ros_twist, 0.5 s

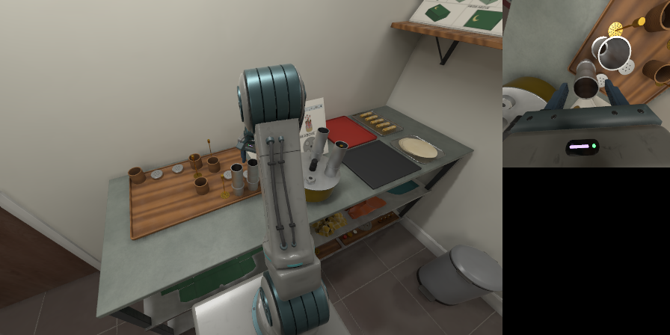R 549 -124 985, 0 0 -100, 74 67 0, 70. Base. Head -23 44. Camera -1 118 1545, 66 -28 -70, -39 -92 0

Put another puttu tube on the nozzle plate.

twist: {linear: {x: 0.000, y: -0.002, z: -0.035}, angular: {x: 0.00, y: 0.00, z: 0.00}}
gripper: {position: 0.071}
cmd_vel: {linear: {x: 0.000, y: 0.000}, angular: {z: 0.000}}
head: {pan: 0.00, tilt: 0.00}
